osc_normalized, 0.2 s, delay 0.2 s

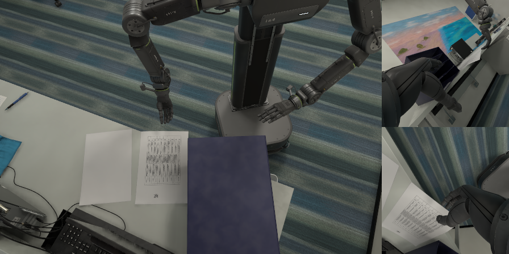R 217 -523 40, 96 -14 -26, -26 4 -97, 25, tips 12 21 104, 18 58 106, 3 58 105, -11 58 102, -23 60 92. L 312 -78 54, 22 -68 -70, -22 66 -72, 81, tips 13 11 103, 19 -107 95, 3 -111 99, -12 -107 94, -28 -96 80. Camera 853 -400 1181, -45 0 -89, 17 98 -9

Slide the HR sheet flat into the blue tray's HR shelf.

[0.028, 0.004, -0.121, -0.030, -0.167, -0.012, 0.57, 0.001, 0.006, -0.001, 0.005, -0.006, 0.001, 0.000, 0.000, 0.000, 0.000, 0.000, 0.000, 0.000, 0.000, 0.000, 0.000, 0.000, 0.000, 0.000, 0.000, 0.000, -1.00, 0.000, 0.000, 0.000, 0.000, 0.000, 0.000, 0.000, 0.000, 0.000, 0.000, 0.000, 0.000, 0.000, 0.000, 0.000]
